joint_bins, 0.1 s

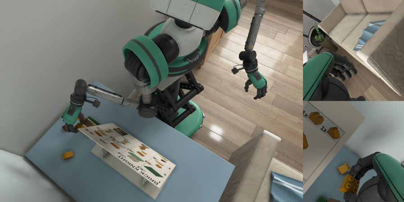R joints 16 -2 130 133 31 -98 -48, -75 -556 873, 3 -12 -99, 30 -94 12, 26, tips 15 27 124, 23 68 125, 7 68 125, -10 42 56, -22 42 51. L joints 47 93 -89 139 -6 -42 91, 353 269 813, 16 -3 -99, -98 9 -16, 46, tips 15 -17 124, 21 -77 125, 4 -78 125, -12 -78 122, -27 -80 109. Torso joints 265. Base. Camera 439 -468 1782, -38 27 -89, 64 77 -4

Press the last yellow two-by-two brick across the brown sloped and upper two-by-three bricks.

123 129 129 130 125 119 131 30 128 128 128 128 128 128 128 128 128 128 128 128 128 128 128 128 128 128 128 129 128 127 122 128 128 128 128 128 128 128 128 128 128 128 128 128 128 128 128 128 128 128
